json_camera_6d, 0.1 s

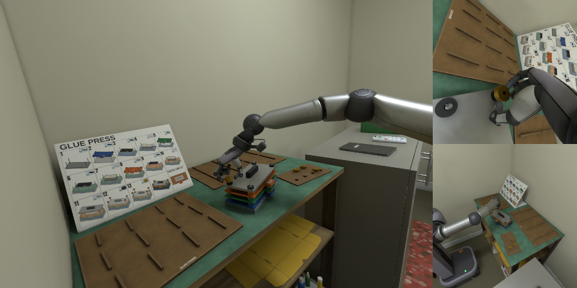R 43 122 648, 10 97 24, -99 12 -4, 18, tips 13 18 90, 14 61 91, 5 36 62, -8 34 55. Base. Camera 366, -10 -97 -24
{"arm": {"position": [0.043, 0.122, 0.648], "rotation": [0.070, 0.231, -0.970, -0.992, 0.117, -0.044], "gripper": 0.018, "thumb": [0.013, 0.018, 0.090], "index": [0.014, 0.061, 0.091], "middle": [0.005, 0.036, 0.062], "ring": [-0.008, 0.034, 0.055]}, "base": [0.000, 0.000, 0.000]}

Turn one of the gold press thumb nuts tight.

{"arm": {"position": [0.040, 0.120, 0.661], "rotation": [0.069, 0.231, -0.971, -0.992, 0.117, -0.043], "gripper": 0.018, "thumb": [0.014, 0.018, 0.090], "index": [0.014, 0.060, 0.092], "middle": [0.005, 0.037, 0.061], "ring": [-0.008, 0.034, 0.055]}, "base": [0.000, 0.000, 0.000]}
